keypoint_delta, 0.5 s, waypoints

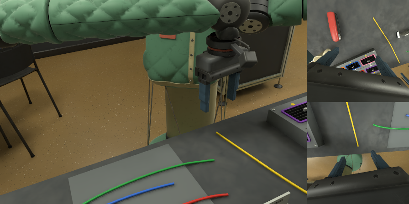R 134 316 510, 0 100 0, -85 0 -53, 75. L 459 197 293, 0 100 0, -96 0 29, 110. Camera 412, -3 52 85, 100 6 0

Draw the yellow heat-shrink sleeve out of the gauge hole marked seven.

R493466514531499519473501481 L500501500501499499501499499
